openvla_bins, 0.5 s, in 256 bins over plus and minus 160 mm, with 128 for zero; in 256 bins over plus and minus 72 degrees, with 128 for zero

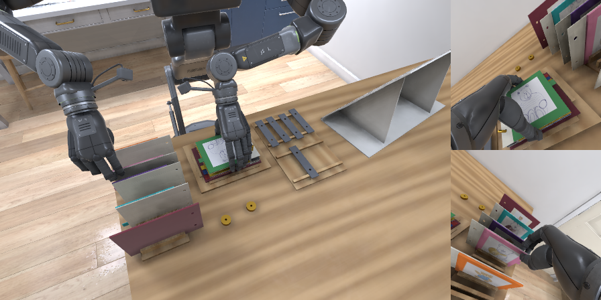R -242 45 526, 6 71 70, 39 63 -67, 0, tips 15 40 124, 23 54 125, 6 55 125, -10 40 60, -21 39 55. L 1 1 673, -7 65 76, -37 -72 58, 96, tips 16 15 121, 21 -113 120, 4 -114 123, -12 -110 120, -28 -105 102. Base. Camera 556, 0 -62 -79

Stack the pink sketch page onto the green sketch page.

128 104 96 139 124 131 0 128 128 128 128 128 128 128 128 128 128 129 125 128 129 126 128 128 128 128 128 128 255 130 133 126 128 122 125 128 126 127 128 124 127 128 126 126 128 128 128
